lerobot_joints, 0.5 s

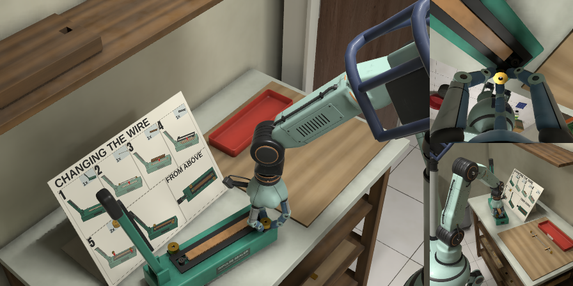R joints -26 6 117 -7 46 122, 346 175 83, 1 1 -100, -3 -100 -1, 20, tips 0 -19 146, 14 10 146, -17 6 146. Torso joints 151. Base. Camera -242 953 1214, 51 -54 -67, -75 -66 -4
{"j1.pos": -26.5, "j2.pos": 6.0, "j3.pos": 117.4, "j4.pos": -6.5, "j5.pos": 45.8, "j6.pos": 122.1, "grip.pos": 14, "thumb_x.pos": 0.0, "thumb_y.pos": -19.4, "thumb_z.pos": 146.0, "index_x.pos": 13.6, "index_y.pos": 10.2, "index_z.pos": 146.1, "middle_x.pos": -17.1, "middle_y.pos": 6.4, "middle_z.pos": 145.9, "t1.pos": 150.8, "forward.pos": 0.0, "left.pos": 0.0, "turn_left.pos": 0.0}

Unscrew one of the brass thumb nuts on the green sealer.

{"j1.pos": -26.5, "j2.pos": 6.1, "j3.pos": 117.2, "j4.pos": -6.5, "j5.pos": 46.0, "j6.pos": 100.7, "grip.pos": 4, "thumb_x.pos": 0.0, "thumb_y.pos": -7.8, "thumb_z.pos": 140.6, "index_x.pos": 4.2, "index_y.pos": -6.3, "index_z.pos": 137.7, "middle_x.pos": 1.2, "middle_y.pos": 5.8, "middle_z.pos": 138.4, "t1.pos": 150.8, "forward.pos": -0.1, "left.pos": 0.2, "turn_left.pos": 0.0}
